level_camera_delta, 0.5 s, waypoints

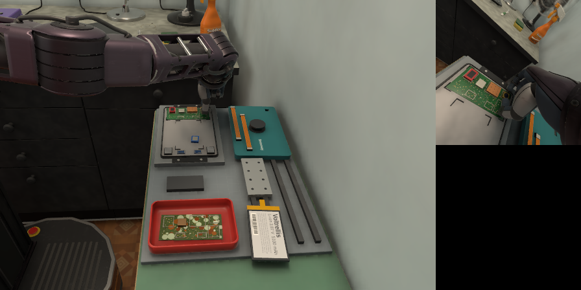R -14 410 668, -4 100 -3, -4 3 100, 10, tips 14 22 90, 15 54 92, 5 37 57, -8 35 50, -18 34 46. Base. Camera 1317, 3 61 79, 100 -5 0

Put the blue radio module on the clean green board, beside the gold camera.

R499477493500510499502t500500500i500502499m500500506r500499505l500499505 B500500500
